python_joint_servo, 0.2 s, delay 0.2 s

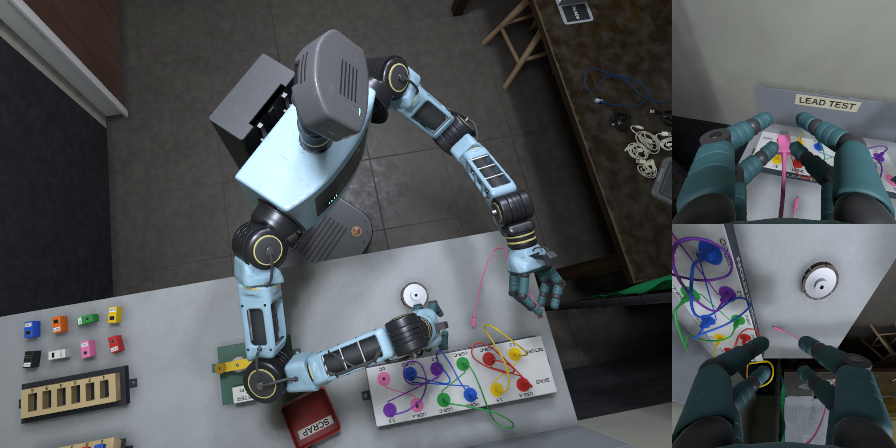R joints 53 52 -46 120 71 -84 -79, 487 -145 216, 34 33 -88, -70 71 0, 29, tips 19 -23 131, 19 23 131, -19 23 131, -19 -24 131. L joints 44 20 -34 102 -145 51 -78, 636 9 318, 76 -59 -28, -60 -80 5, 23, tips 19 20 131, 19 -19 131, -19 -13 131, -19 14 131. Torso joints 729. Base. Camera 290 -283 1209, -14 21 -97, 83 56 0
right.servo_j([0.932, 0.906, -0.798, 2.088, 1.243, -1.474, -1.381])
right.gripper.move(0.029)
right.move_thumb(0.019, -0.023, 0.131)
right.move_index(0.019, 0.023, 0.131)
right.move_middle(-0.019, 0.023, 0.131)
right.move_ring(-0.019, -0.024, 0.131)
left.servo_j([0.760, 0.340, -0.599, 1.788, -2.523, 0.894, -1.366])
left.gripper.move(0.023)
left.move_thumb(0.019, 0.020, 0.131)
left.move_index(0.019, -0.019, 0.131)
left.move_middle(-0.019, -0.013, 0.131)
left.move_ring(-0.019, 0.014, 0.131)
torso.move(0.729)
base.move(0.000, 0.000, 0.000)

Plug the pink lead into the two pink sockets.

right.gripper.move(0.030)
right.move_middle(-0.019, 0.024, 0.131)
left.servo_j([1.103, 0.282, -0.530, 1.718, -2.226, 1.206, -1.426])
left.gripper.move(0.024)
left.move_index(0.019, -0.020, 0.131)
left.move_middle(-0.019, 0.003, 0.123)
left.move_ring(-0.019, -0.003, 0.123)
